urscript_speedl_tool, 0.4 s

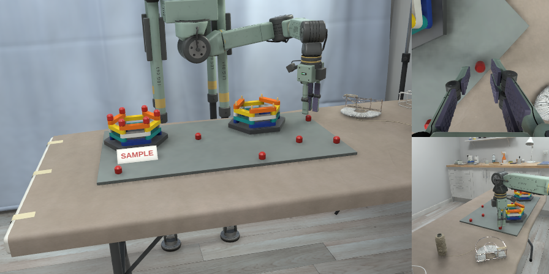R 325 413 1327, 0 100 0, 66 0 75, 33. Base. Camera 470, -2 36 93, 100 4 0

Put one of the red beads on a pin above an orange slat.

speedl(in_tool([-0.002, 0.001, 0.008, 0.00, 0.00, 0.00]), a=5)
rq_move(184)
set_base([0.000, 0.000, 0.000])
